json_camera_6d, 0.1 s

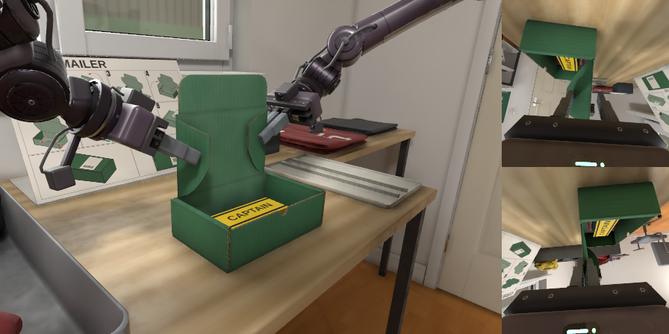R 20 -58 640, -62 64 -45, 72 23 -66, 5. L -105 -22 511, 58 32 75, -72 -23 66, 45. Base. Camera 276, 4 -95 -30
{"right": {"position": [0.020, -0.058, 0.640], "rotation": [0.318, 0.733, 0.602, 0.716, 0.231, -0.659], "gripper": 0.005}, "left": {"position": [-0.105, -0.022, 0.511], "rotation": [-0.379, 0.920, -0.098, -0.719, -0.226, 0.658], "gripper": 0.045}, "base": [0.000, 0.000, 0.000]}

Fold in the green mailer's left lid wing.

{"right": {"position": [0.019, -0.057, 0.639], "rotation": [0.318, 0.732, 0.602, 0.715, 0.231, -0.659], "gripper": 0.000}, "left": {"position": [-0.095, -0.026, 0.524], "rotation": [-0.378, 0.921, -0.097, -0.720, -0.226, 0.657], "gripper": 0.045}, "base": [0.000, 0.000, 0.000]}
